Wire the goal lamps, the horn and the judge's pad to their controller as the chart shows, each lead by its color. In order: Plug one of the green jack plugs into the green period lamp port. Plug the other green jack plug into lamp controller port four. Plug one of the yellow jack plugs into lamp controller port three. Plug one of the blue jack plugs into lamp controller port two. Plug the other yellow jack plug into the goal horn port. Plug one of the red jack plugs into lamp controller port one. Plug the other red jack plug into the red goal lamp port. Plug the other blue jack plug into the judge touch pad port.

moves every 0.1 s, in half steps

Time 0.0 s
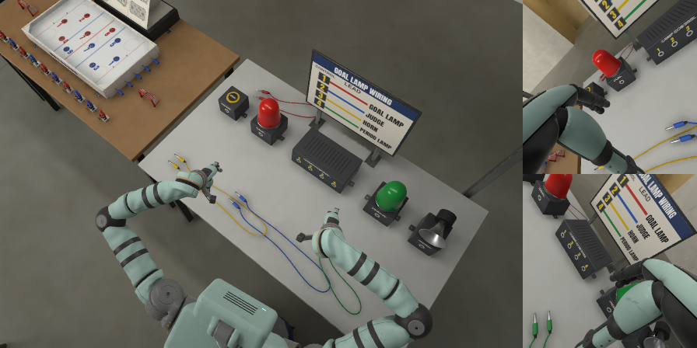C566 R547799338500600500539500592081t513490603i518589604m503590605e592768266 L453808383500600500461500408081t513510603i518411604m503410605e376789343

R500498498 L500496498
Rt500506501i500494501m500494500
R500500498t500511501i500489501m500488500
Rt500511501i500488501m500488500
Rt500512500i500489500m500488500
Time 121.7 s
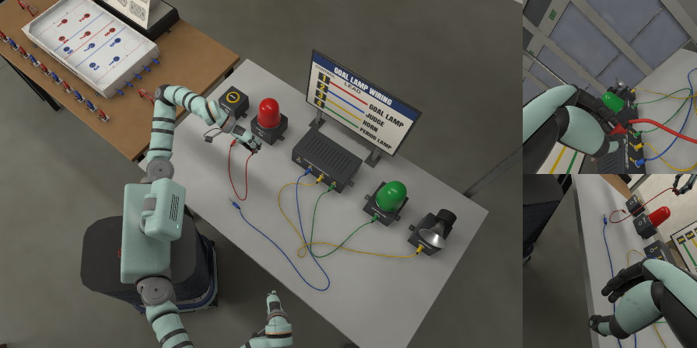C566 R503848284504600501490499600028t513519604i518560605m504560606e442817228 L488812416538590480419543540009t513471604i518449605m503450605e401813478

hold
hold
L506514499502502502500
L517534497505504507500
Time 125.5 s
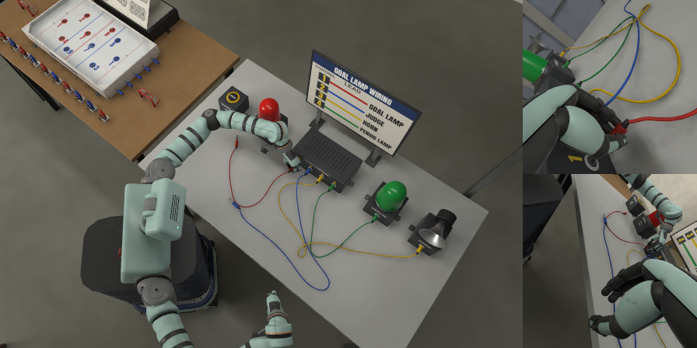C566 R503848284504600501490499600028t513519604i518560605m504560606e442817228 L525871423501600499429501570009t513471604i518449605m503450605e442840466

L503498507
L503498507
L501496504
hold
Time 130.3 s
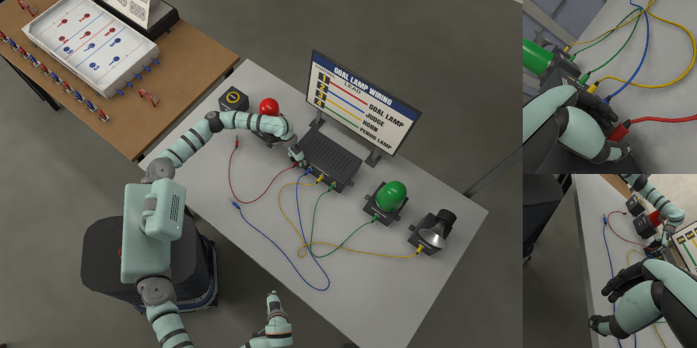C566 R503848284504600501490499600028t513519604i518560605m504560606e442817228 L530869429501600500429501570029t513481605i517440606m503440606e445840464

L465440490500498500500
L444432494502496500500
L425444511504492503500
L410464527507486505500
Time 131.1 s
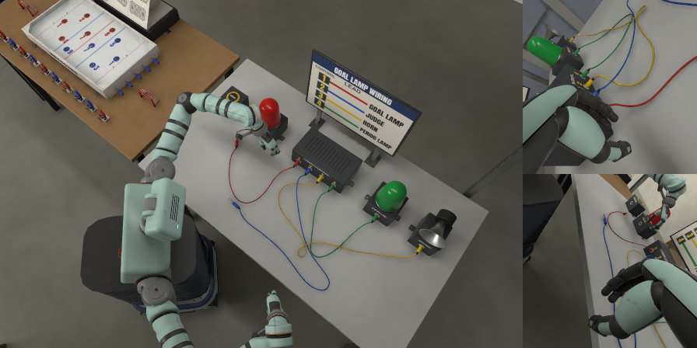C566 R503848284504600501490499600028t513519604i518560605m504560606e442817228 L499855438497600508418493557029t513481605i517440606m503440606e416824478

L405506555502486502500
L407510557499488496500
L409512559495488493500e379430475
L412514560495488495500
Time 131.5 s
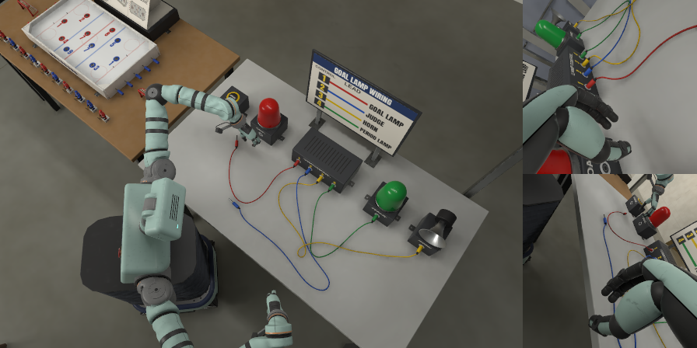C566 R503848284504600501490499600028t513519604i518560605m504560606e442817228 L481857449498600509413494549029t513481605i517440606m503440606e389809477

L423514556495490495500
L435512548497492495500
L449508536499492496500
L463506524498494498500
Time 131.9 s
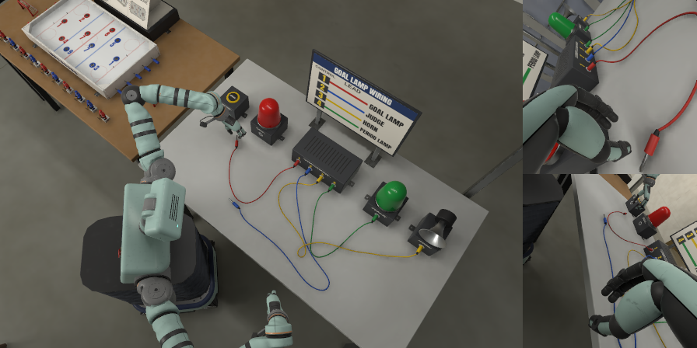C566 R503848284504600501490499600028t513519604i518560605m504560606e442817228 L465861461503600505409501542029t513481605i517440606m503440606e372803470

L481502513
hold
hold
hold
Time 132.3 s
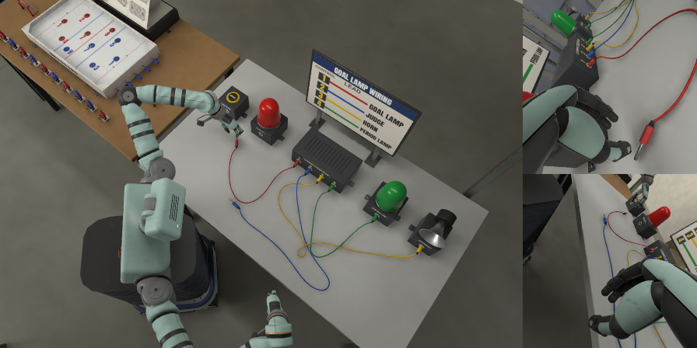C566 R503848284504600501490499600028t513519604i518560605m504560606e443817228 L463861463503600504409501541029t513481605i517440606m503440606e369803469

L499506496500492502500
L501516494500484502500
L504526490502476502500
L506532489502472502500
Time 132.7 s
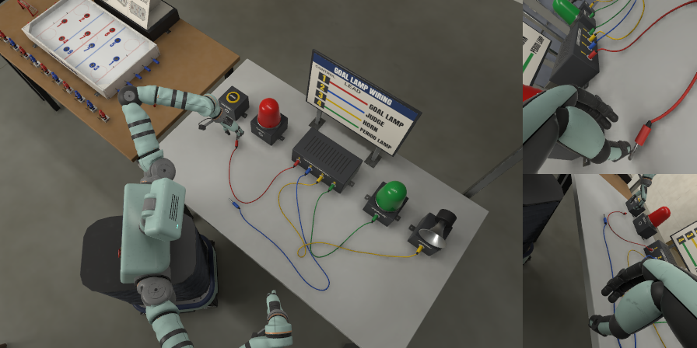C566 R503848284504600501490499600028t513519604i518560605m504560606e442817228 L464865461501600505405499531029t513481605i517440606m503440606e371801468

L506532489502470502500
L504532490502470502500
L501532492500474502500
L501532494500480502500e534490502
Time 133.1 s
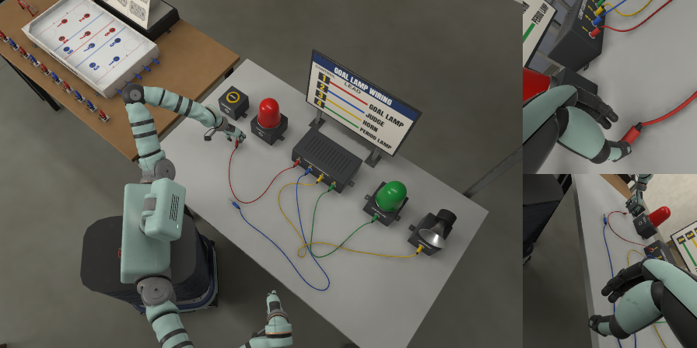C566 R503848284504600501490499600028t513519604i518560605m504560606e442817228 L465873459497600506401497509029t513481605i517440606m503440606e378794466

L501530496500488502500
L498528498
L498522500
L498514500
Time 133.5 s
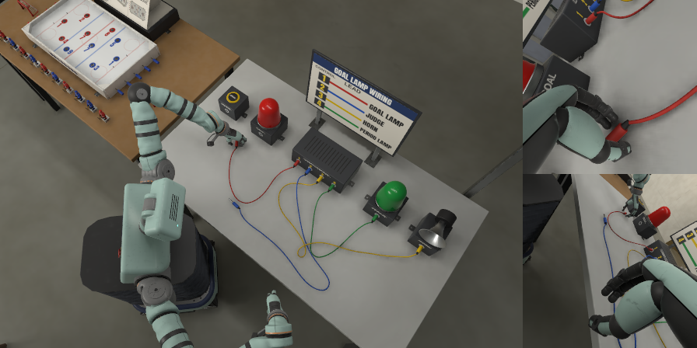C566 R503848284504600501490499600028t513519604i518560605m504560606e442817228 L465880459496600505400496504029t513481605i517440606m503440606e382795467

L498506500
L496504501500500500500
hold
Li501500500
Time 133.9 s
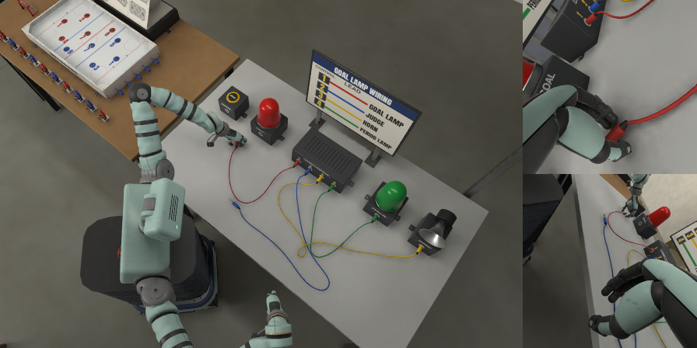C566 R503848284504600501490499600028t513519604i518560605m504560606e442817228 L465880459497600505400497504028t513481605i517441605m503440606e383795467

Lt500496500i501503500m500504500
Lt500491500i501508500m500509500
Lt500497499i501503500m500502499
Lt501493498i500505499m500502499
Lt501489497i500508498m500503499
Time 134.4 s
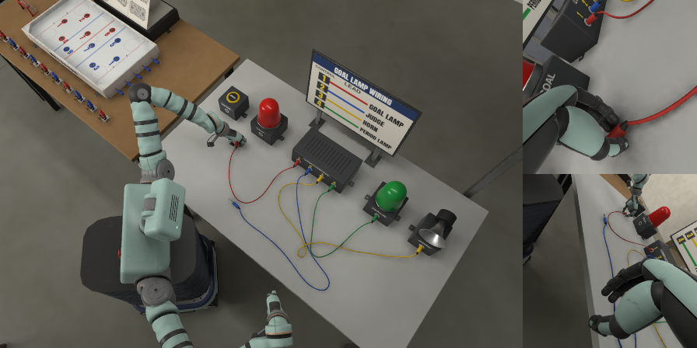C566 R503848284504600501490499600028t513519604i518560605m504560606e442817228 L466880459497600505400497504018t513475604i518444605m503445605e383795467

Lt501486497i500510498m500505499
Lt501490497
Lm500504498
Lt501492497i499508498
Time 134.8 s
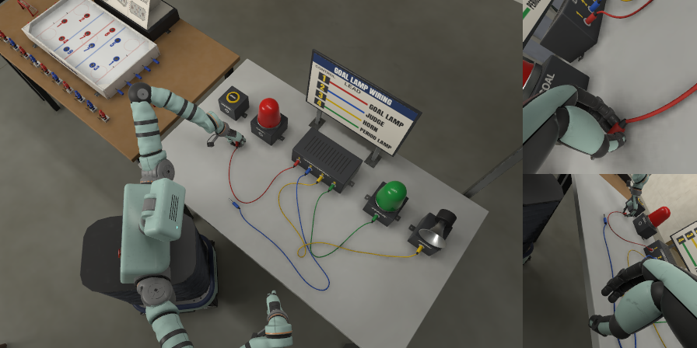C566 R503848284504600501490499600028t513519604i518560605m504560606e442817228 L465881459497600505400497504010t513469603i518447605m503447605e383795467

hold
Lm501504499
hold
hold
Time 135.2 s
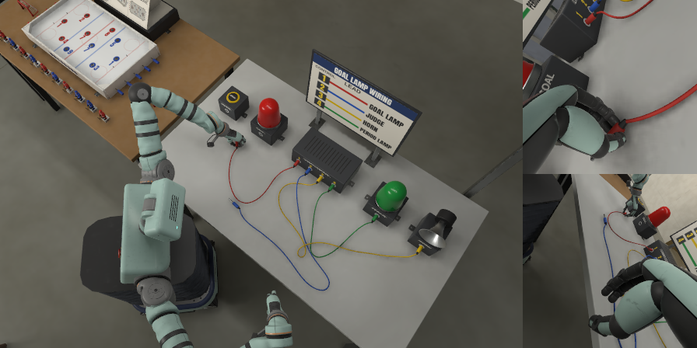C566 R503848284504600501490499600028t513519604i518560605m504560606e442817228 L465881458497600505400497504010t514470603i517447605m504448605e383795467

L498488502
L502472498
L516458493500508498500t500490497
L524454488499518496500
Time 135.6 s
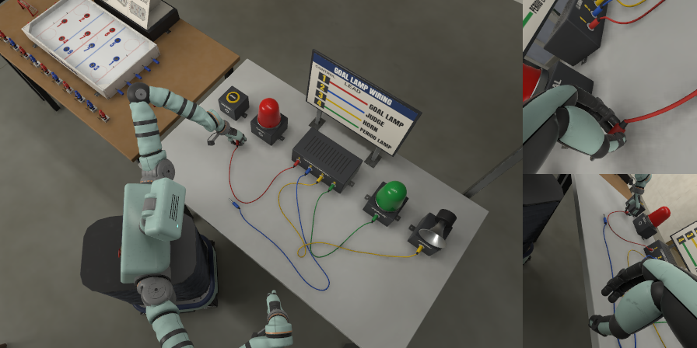C566 R503848284504600501490499600028t513519604i518560605m504560606e442817228 L466877458497600505400496505009t514470603i517448605m504448605e381795467

L526468488497526495500
L526482492497532493500
L523492494497536491500
L522496492497538491500
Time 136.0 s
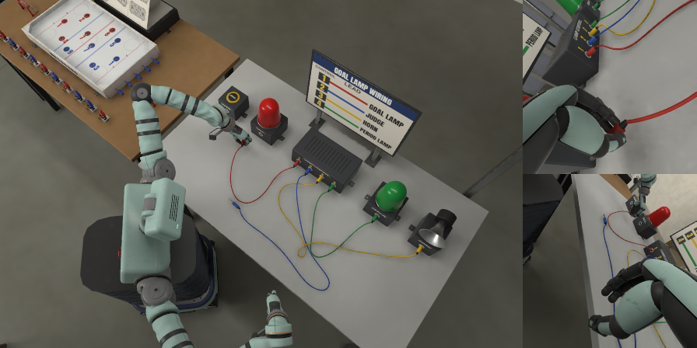C566 R503848284504600501490499600028t513519604i518560605m504560606e442817228 L473871455503600503404502529009t513470603i517448605m504448605e382802472

L522498492497538491500
L521498494497536491500
L519500493497532493500
L517500495499526496500
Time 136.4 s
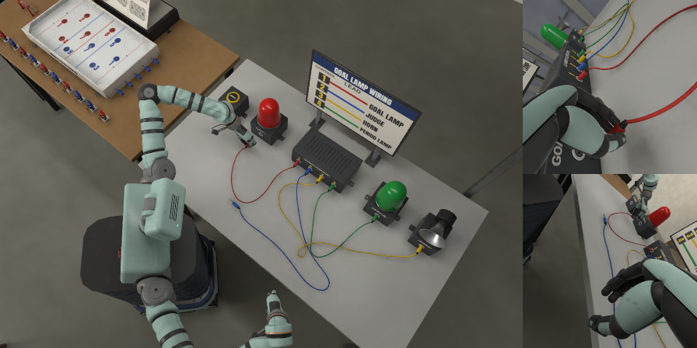C566 R503848284504600501490499600028t513519604i518560605m504560606e442817228 L478871454508600500415507552009t513470603i517448605m504448605e387809476

L513498496499520496500
L507498497499514496500
L502498498500508498500
hold
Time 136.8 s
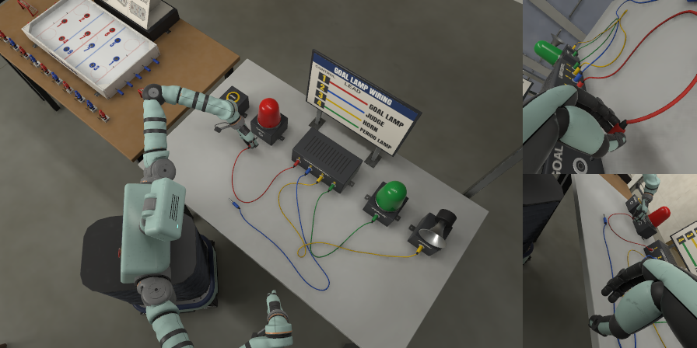C566 R503848284504600501490499600028t513519604i518560605m504560606e442817228 L481872453511599497423510563009t513470603i517448605m504448605e389812478

hold
hold
L503494507498502500500
L508494514498504502500
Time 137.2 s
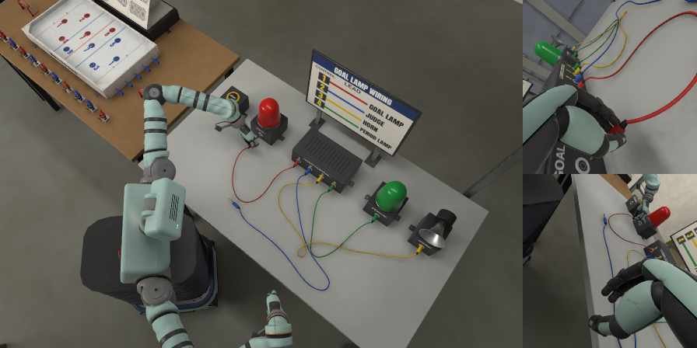C566 R503848284504600501490499600028t513519604i518560605m504560606e442817228 L482871453511599497424510564009t513470603i517448605m504448605e390812478

L508494514498506502500
L507494509
L505496507500502500500
L503496507
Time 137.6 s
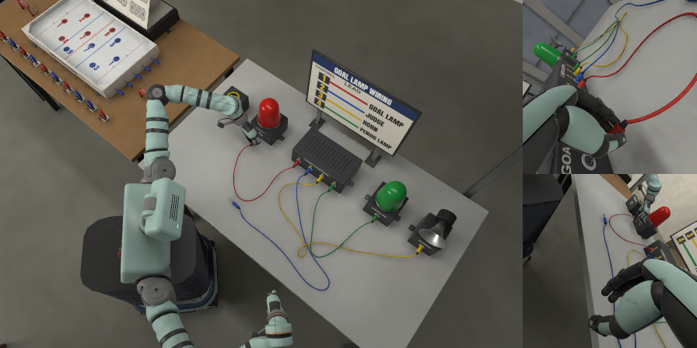C566 R503848284504600501490499600028t513519604i518560605m504560606e442817228 L484871456510599495426510566009t513470603i517448605m504448605e392814479

L503496507
L503498507
L503498507
L503498507
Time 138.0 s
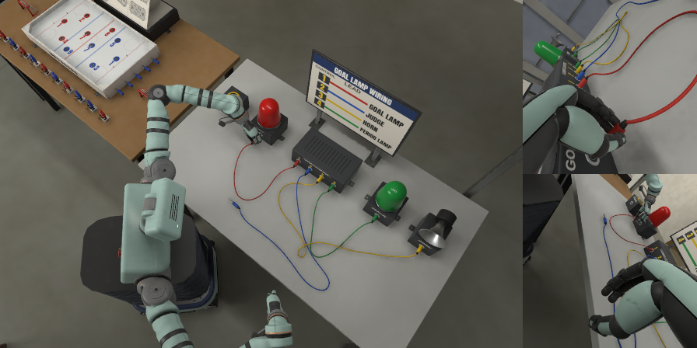C566 R503848284504600501490499600028t513519604i518560605m504560606e442817228 L485871458510599495426510566009t513470603i517448605m504448605e393814479

L501496504
hold
hold
hold
L501498504t503480491i500514494m500507497
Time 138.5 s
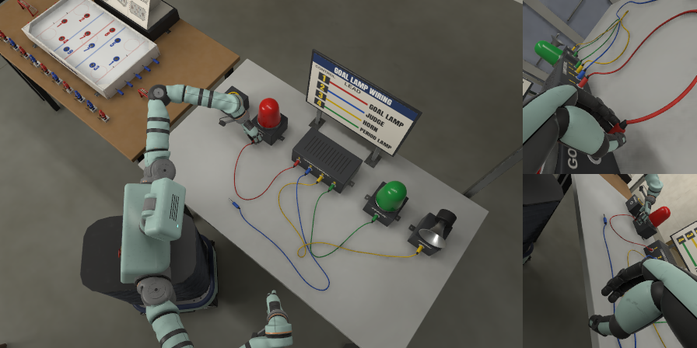C566 R503848284504600501490499600028t513519604i518560605m504560606e442817228 L485871458510599495426510566009t513470603i517448605m504448605e394814479

L505498509t505468482i499522489m500512495
L506498511t506465478i499525487m500513494
L506498511t505465478m500513494
L507498516
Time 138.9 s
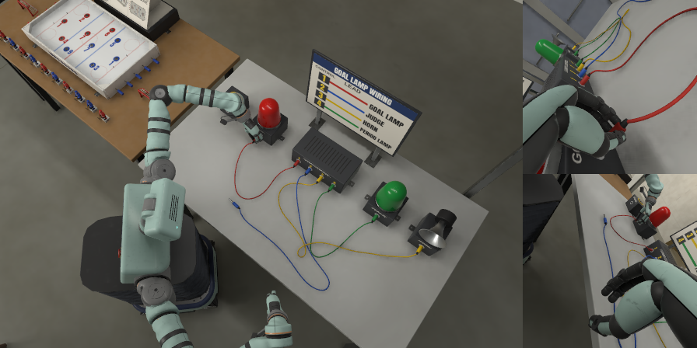C566 R503848284504600501490499600028t513519604i518560605m504560606e442817228 L487871460510599496426510566007t514468603i518449605m503448605e395815479

L507500516i498525487m501514494
L507500516
L509500518
L511500520
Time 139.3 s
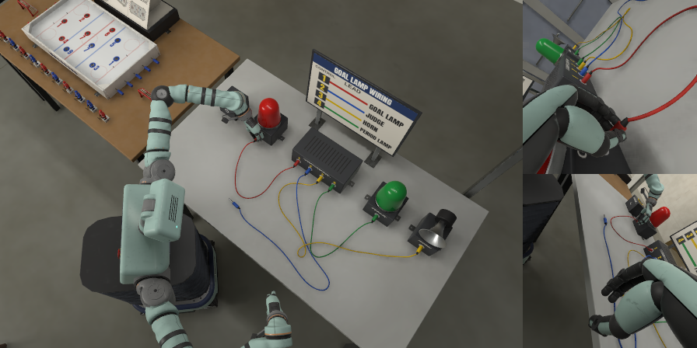C566 R503848283504600501490499600028t513519604i518560605m504560606e442817228 L488871462510599495426510567007t515467603i518448605m505448605e397817480

L511500520
L509500518
L507500517
hold
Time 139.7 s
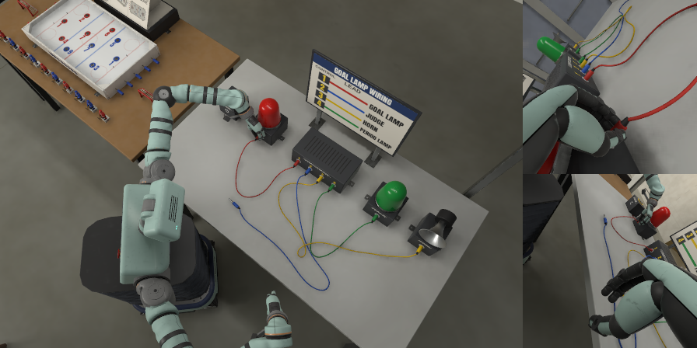C566 R503848283504600501490499600028t513519604i518560605m504560606e443817228 L490871463509599495426510567007t516467603i518448605m505448605e399818480

hold
hold
L503500509
L498498500
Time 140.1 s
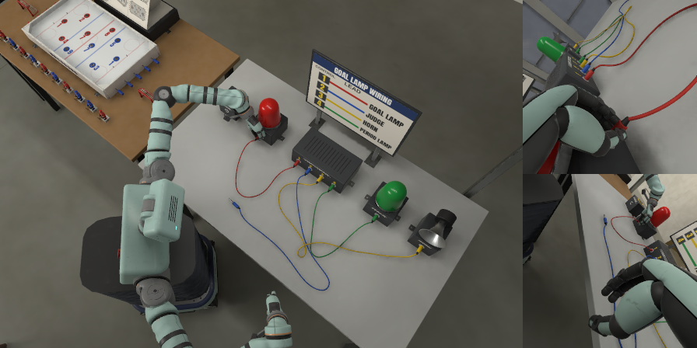C566 R503848283504600501490499600028t513519604i518560605m504560606e443817228 L490871463509599495426510567007t517467603i518448605m505448605e399818480

L496498497
L495498495
hold
hold
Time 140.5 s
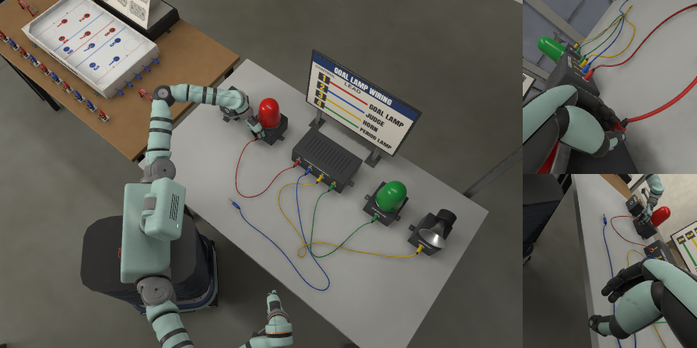C566 R503848284504600501490499600028t513519604i518560605m504560606e443817228 L489871463510599496426510566007t515467603i518448605m504448605e397817480

Lt503473486i499520491m500511495
Lt501490497i500507498m500504499
Lt500501500i500499500m500499500
hold
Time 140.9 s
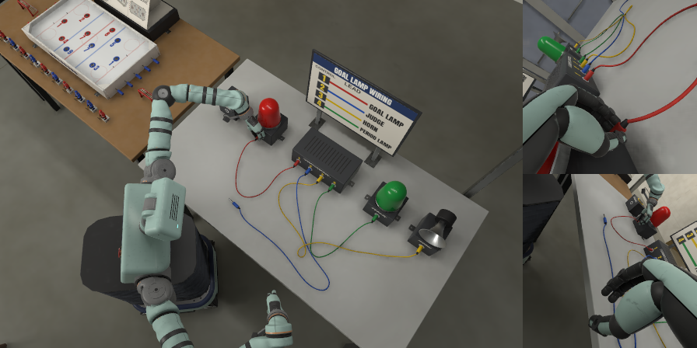C566 R503848284504600501490499600028t513519604i518560605m504560606e442817228 L489871463510599496426510566010t514470604i518447605m504447606e397817480

Lt500501499i499498500m500498500
Lt500501500i500498500m500498500
Lt500507500i500494500m500494500
L498496498t499511501i500493500m500494500
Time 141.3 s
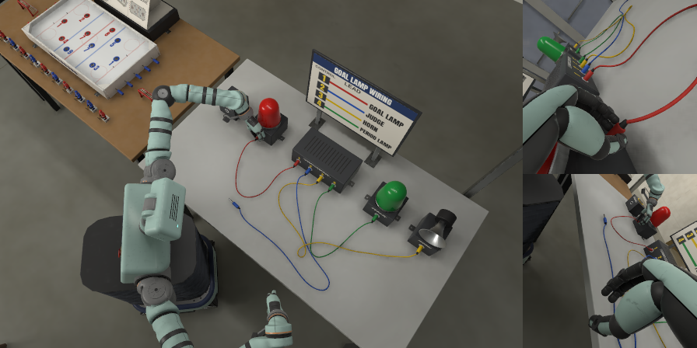C566 R503848284504600501490499600028t513519604i518560605m504560606e442817228 L489871463510599496426510566018t514474603i518443605m504443606e397817480

Li500495500
Lt499505501i500499500m499498500
hold
hold
R490500500500494500500 L494484497
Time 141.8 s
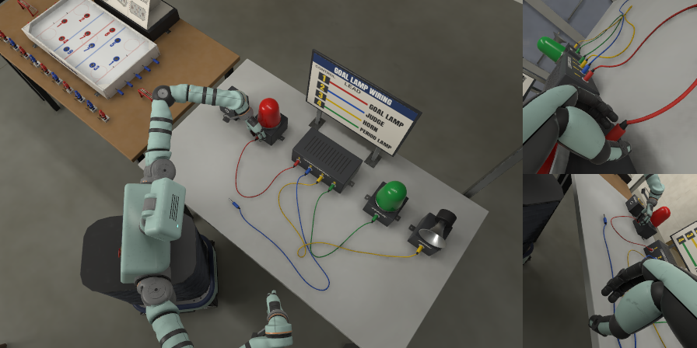C566 R503848284504600501490499600028t513519604i518560605m504560606e442817228 L489871462510599496426510566028t513481605i518440605m504440606e397817480

R479502502500484500500 L491470492
R469502503500476500500 L486456485
R461504503500470500500 L483446483
R457506503500466500500 L475444477
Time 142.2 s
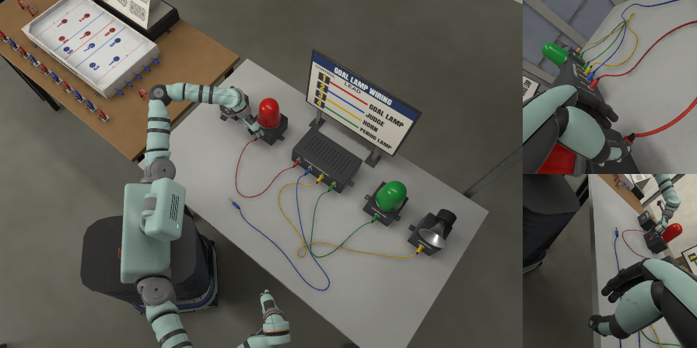C566 R497849285504600502474499596028t513519604i518560605m504560606e441817227 L487863460510599496426510566028t513481605i518440605m503440606e394814479

R457508505500464500500 L470444474
R459506505502464500500 L465446470
R459506505502464502500 L461454467
R459506505500464502500 L463462469
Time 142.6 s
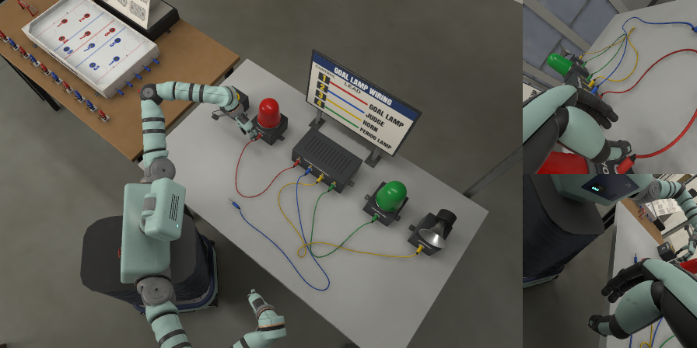C566 R488851286504600504448499586028t513519604i518560605m504560606e441818227 L479852453510599496426510566028t513481605i518440605m503440606e386809477

R459506505500464500500 L466470474
R459506505500464500500 L473480479
R459506505500464500500 L480486484
R459506505500464500500 L489490492
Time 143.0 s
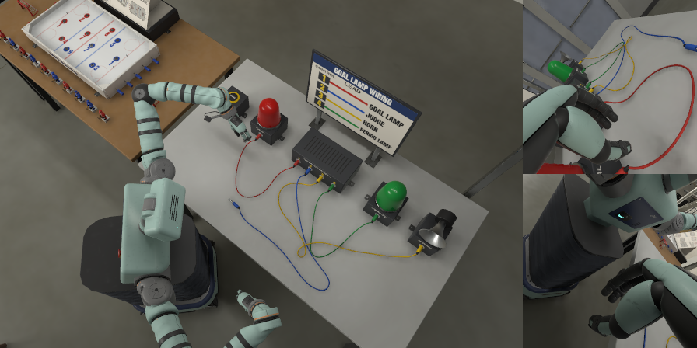C566 R479853287503600505427499568028t513519604i518560605m504560606e441818227 L474847449510599496426510566028t513481605i518440605m503440606e381807474

R459506505500464502500
R459506505500464502500
R457506505500464500500 L498498500
R457506505500464500500
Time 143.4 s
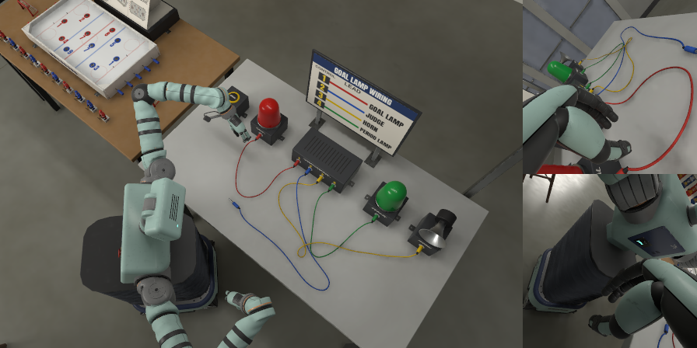C566 R470855289502600505411499545028t513519604i518560605m504560606e441818227 L473847449510599496426510566028t513481605i518440605m503440606e381806474

R459506505500466500500
R461506503500470500500
R467504502500474500500
R475502504500480502500
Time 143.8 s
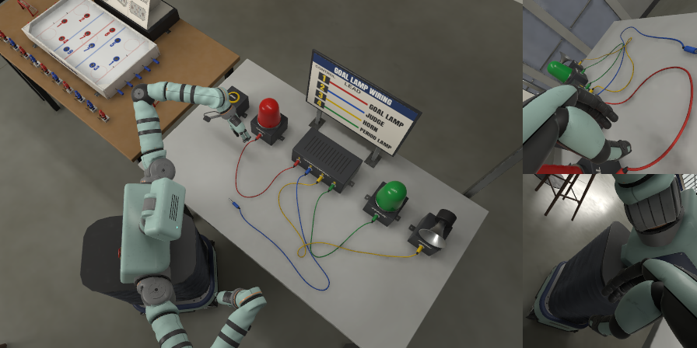C566 R462857290501600505403500523028t513519604i518560605m504560606e442818228 L473847449510599496426510566028t513481605i518440605m503440606e381806474

R481502503500486502500
R488500500500492500500
hold
hold
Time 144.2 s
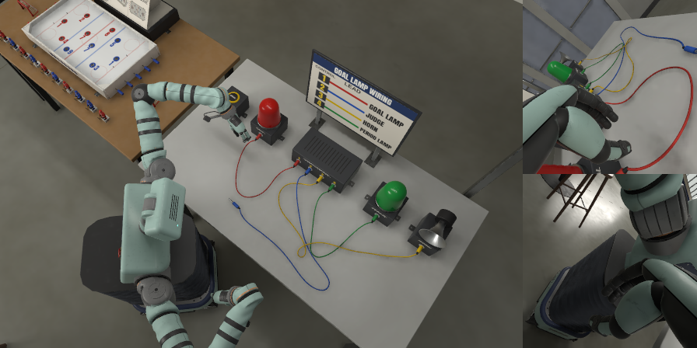C566 R460858290500600505401499516028t513519604i518560605m504560606e442818228 L473847449510599496426510566028t513481605i518440605m503440606e381806474

hold
B500500502
B500500509
B500500519
B500500529
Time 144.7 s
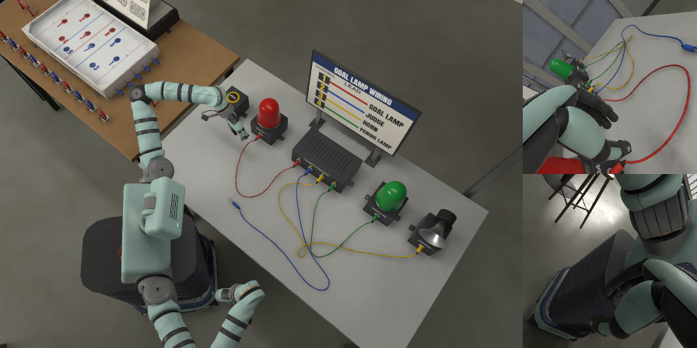C566 R461858293500600505401499513028t513519604i518560605m504560606e446818230 L470847451510599496424510564028t513481605i518440605m503440606e377806475

B500500539
B500500548
B499500555
B499500562
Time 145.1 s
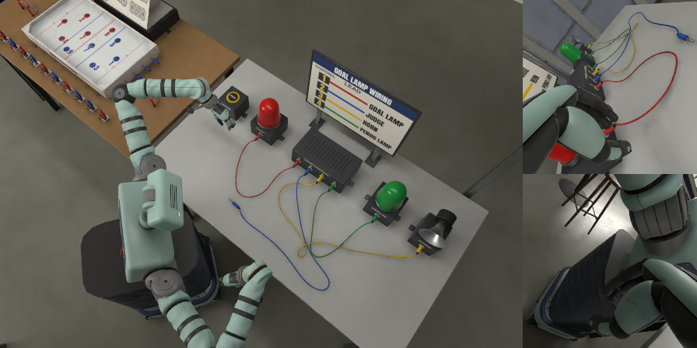C566 R468858307499600505400499499028t513519604i518560605m504560606e461818242 L454847465510599497415510552028t513481605i518440605m503440606e358806475

B500500568
B500500573
B500500577
B500500578
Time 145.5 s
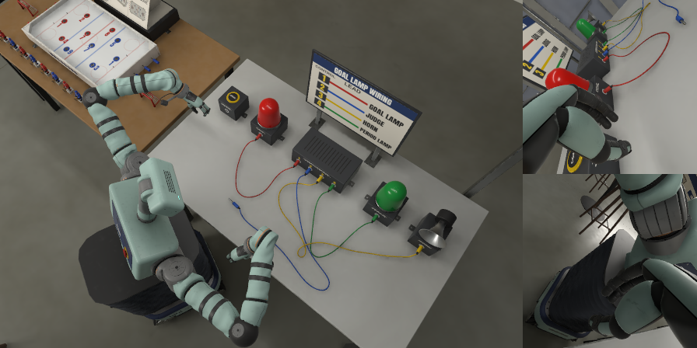C566 R474858330498600505403499477028t513519604i518560605m504560606e482818266 L426847482511599500406510532028t513481605i518440605m503440606e330806470

B499500579
B499500578
B500500576
B500500573
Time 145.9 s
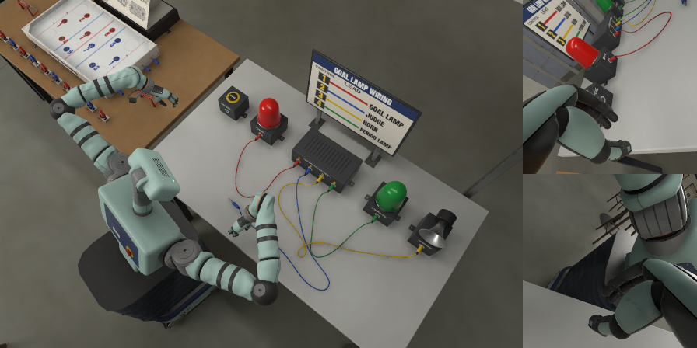C566 R474857356497600504411499455028t513519604i518560605m504560606e497818295 L391847492511599502401510509028t513481605i518440605m503440606e301806457

B499500568
B499500562
B500500556
B500499548
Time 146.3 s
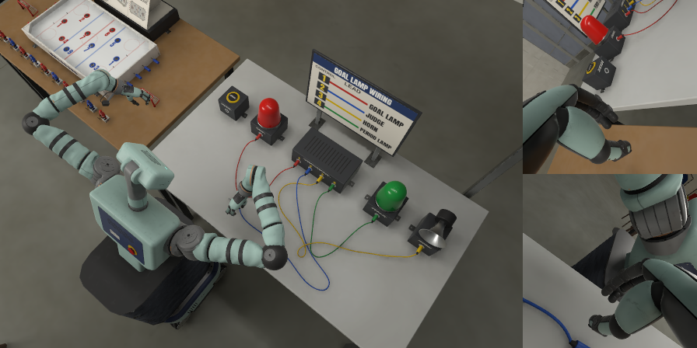C566 R470857376496600503421499438028t513519604i518560605m504560606e504818322 L362847494510599504401510490028t513481605i518440605m503440606e281806442

B500499538
B500500529
B500500520
B500500509
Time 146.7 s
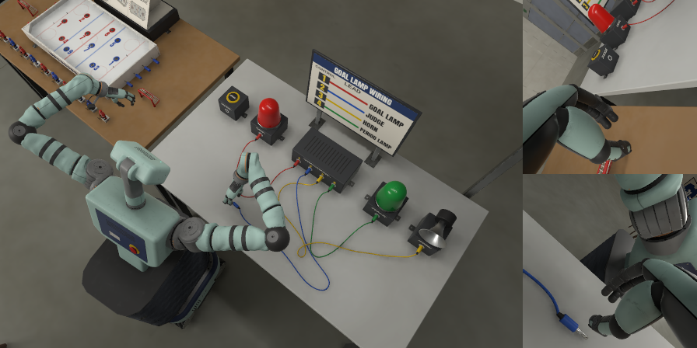C566 R467858386496600503428499431028t513519604i518560605m504560606e506818335 L349847493509599505402510480028t513481605i518440605m503440606e272806434

hold
hold
hold
hold
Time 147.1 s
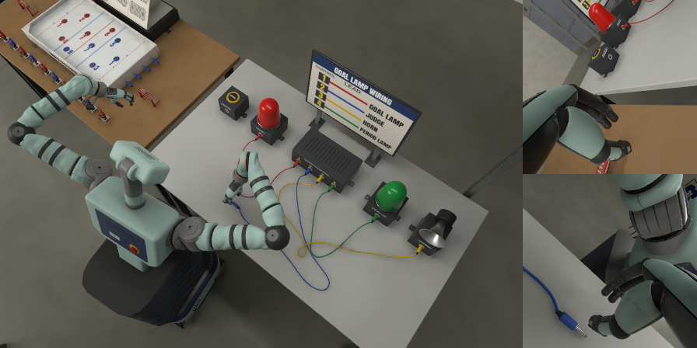C566 R467858386496600503428499431028t513519604i518560605m504560606e506818335 L348847492509599505403510480028t513481605i518440605m503440606e272806434

R498514498
R500532498500498500500
R500546498
R500556498500496500500
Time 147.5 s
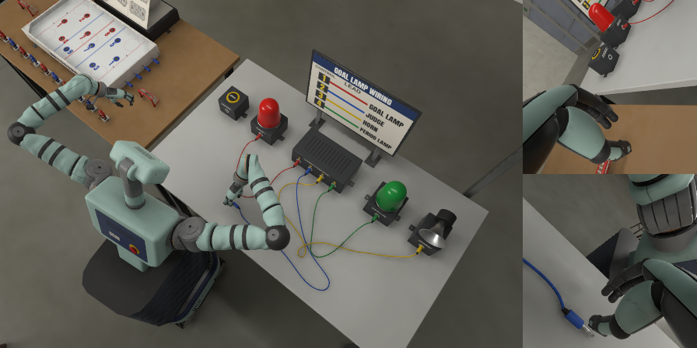C566 R467864386496600503428499430028t513519604i518560605m504560606e507820335 L348847492509599505403510480028t513481605i518440605m503440606e272806434

R500558498
R500552498502498500500
R500544498
R498534498
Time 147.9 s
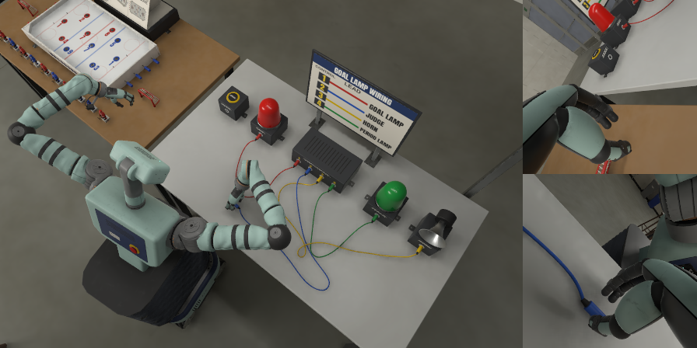C566 R467877386496600503430499429028t513519604i518560605m504560606e508824337 L348847492509599505403510480028t513481605i518440605m503440606e272806434

R498524498
R500518498
hold
hold
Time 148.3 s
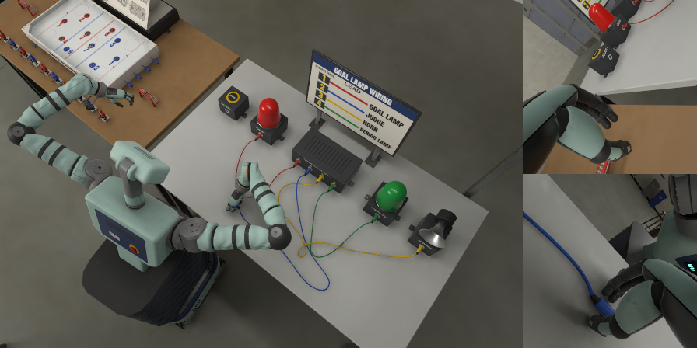C566 R467881386496600503430499429028t513519604i518559605m504560606e508825337 L348847492509599505403510480028t513481605i518440605m503440606e272806434

hold
Rt500502501i500498501m500497500
Rt500507500i500492500m500491499
R500504498t500509500i500491500m500491500
Rt500506499i500495499m500498499
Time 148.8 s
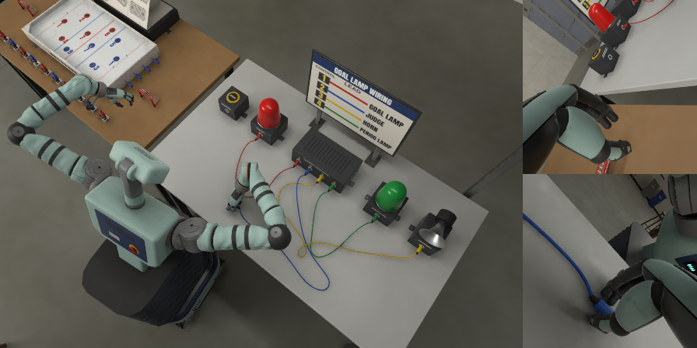C566 R467880386496600503430499429019t513523604i518557606m504553605e508825337 L348847492509599505403510480028t513481605i518440605m503440606e272806434

Rt501510498i500491498m500498499
Rt501513496i499488496m500496498
hold
Rt501508497i500492498
